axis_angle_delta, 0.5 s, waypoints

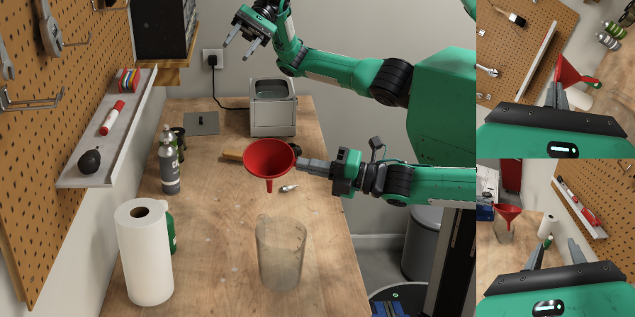R 462 -493 463, 89 21 -40, 41 -75 53, 50. L 597 -159 313, 44 -89 6, -25 -19 -95, 2. Camera 1367 448 906, -59 -62 -51, -71 70 -3

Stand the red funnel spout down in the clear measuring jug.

right position: 0.0 0.0 0.0
left position: 0.4 5.3 -2.3; rotation: 0.62 -0.78 0.13 17.8; gripper: 0.0
